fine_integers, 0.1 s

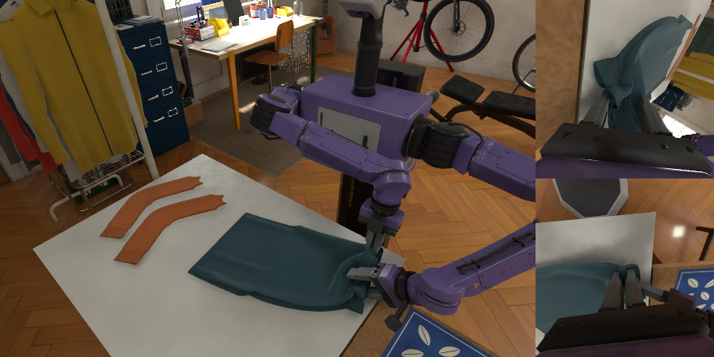R 302 200 887, 11 -1 -99, -9 100 -2, 11. L 390 214 837, -2 -80 -60, 9 -60 80, 51. Base. Camera 904 400 1567, -58 -54 -60, -65 76 -5
30186,19970,88666,-1338,30246,-189,1053,38953,21364,83712,22126,912,-735,5076,0,0,0

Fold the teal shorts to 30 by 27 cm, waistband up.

30206,19982,88252,-1335,30331,-55,574,39659,21684,83596,22133,912,-705,5074,0,0,1
